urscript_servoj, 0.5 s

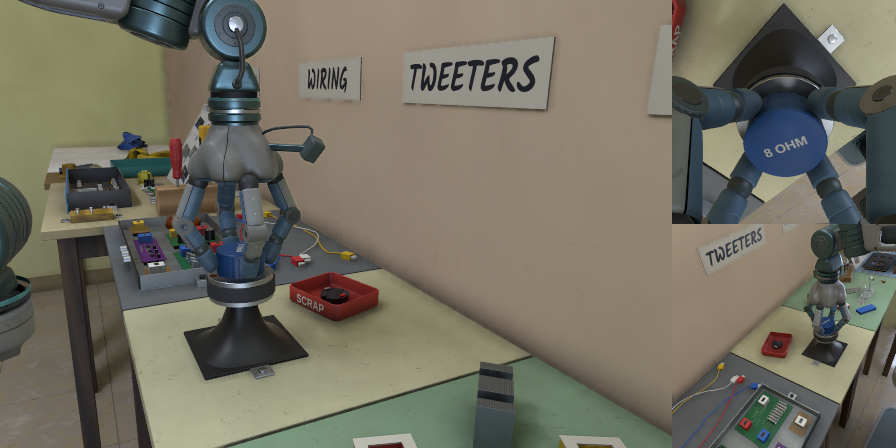R joints -36 39 -7 115 1 72 171, 481 82 121, 0 0 -100, -99 -10 0, 51, tips 0 -35 157, 36 0 157, 0 35 157, -34 0 157. Torso joints 462. Base. Camera 381 -520 318, 34 91 -25, 94 -35 1
servoj([-0.6290, 0.6760, -0.1243, 2.0138, 0.0126, 1.2505, 2.9814])
rq_move(174)
set_thumb([0.000, -0.035, 0.157])
set_index([0.036, 0.000, 0.157])
set_middle([0.000, 0.035, 0.157])
set_ring([-0.034, 0.000, 0.157])
set_torso([0.462])
set_base([0.000, 0.000, 0.0000])

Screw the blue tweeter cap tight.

servoj([-0.6154, 0.6603, -0.1354, 2.0195, 0.0108, 1.2551, 2.8925])
rq_move(154)
set_thumb([0.000, -0.042, 0.157])
set_index([0.044, 0.000, 0.158])
set_middle([0.000, 0.043, 0.157])
set_ring([-0.042, 0.000, 0.157])
set_base([0.000, 0.000, 0.0001])
